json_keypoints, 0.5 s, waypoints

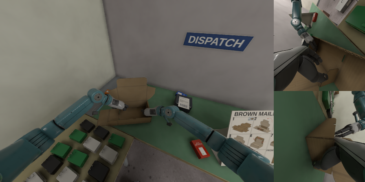R 585 -12 24, 68 15 -71, -22 98 0, 24, tips 15 28 125, 21 67 126, 4 66 125. L 536 181 83, 43 8 -90, -5 100 6, 42, tips 14 -14 125, 21 -71 126, 4 -72 126. Base. Camera 148 12 602, 75 10 -66, 13 -99 0
{"right": {"points": [503.4, -30.6, 109.5, 590.1, -33.6, 23.8, 580.5, 9.3, 23.9], "thumb": [15.4, 27.5, 124.6], "index": [20.9, 67.3, 125.7], "middle": [4.2, 65.8, 125.4]}, "left": {"points": [484.8, 172.0, 191.3, 534.6, 212.3, 85.2, 537.7, 150.1, 81.4], "thumb": [13.6, -14.2, 124.5], "index": [21.3, -71.3, 125.8], "middle": [4.2, -71.8, 125.5]}, "base": [0.0, 0.0, 0.000]}

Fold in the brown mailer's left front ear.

{"right": {"points": [502.6, -31.4, 107.8, 588.8, -27.6, 22.9, 581.9, 2.6, 23.0], "thumb": [15.5, 30.0, 124.8], "index": [20.9, 54.4, 125.8], "middle": [4.2, 56.0, 125.5]}, "left": {"points": [446.8, 244.7, 227.4, 483.7, 237.2, 110.1, 500.6, 188.6, 131.8], "thumb": [15.4, -21.4, 124.5], "index": [21.2, -71.5, 125.8], "middle": [4.2, -72.0, 125.5]}, "base": [-0.1, 0.0, 0.000]}
